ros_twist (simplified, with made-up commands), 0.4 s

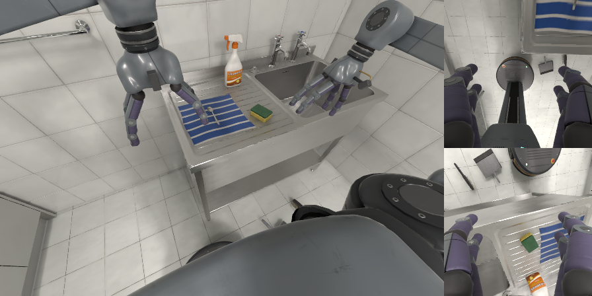R 429 -550 1058, 6 29 -96, 13 95 29, 151, tips 22 -87 176, 22 87 176, -22 87 176, -22 -87 176. L 451 -34 1154, 0 0 -100, 0 -100 0, 151, tips 22 88 176, 22 -88 176, -22 -88 176, -22 88 176. Camera 119 -31 1438, 57 -25 -78, -41 -91 0

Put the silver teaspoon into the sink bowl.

right_twist: {linear: {x: 0.070, y: 0.110, z: -0.041}, angular: {x: 0.09, y: 0.01, z: 0.05}}
right_gripper: {position: 0.151}
right_thumb: {thumb_x: 0.000, thumb_y: 0.000, thumb_z: 0.000}
right_index: {index_x: 0.000, index_y: 0.000, index_z: 0.000}
right_middle: {middle_x: 0.000, middle_y: 0.000, middle_z: 0.000}
right_ring: {ring_x: 0.000, ring_y: 0.000, ring_z: 0.000}
left_twist: {linear: {x: 0.000, y: 0.000, z: 0.000}, angular: {x: 0.00, y: 0.00, z: 0.00}}
left_gripper: {position: 0.151}
left_thumb: {thumb_x: 0.000, thumb_y: 0.000, thumb_z: 0.000}
left_index: {index_x: 0.000, index_y: 0.000, index_z: 0.000}
left_middle: {middle_x: 0.000, middle_y: 0.000, middle_z: 0.000}
left_ring: {ring_x: 0.000, ring_y: 0.000, ring_z: 0.000}
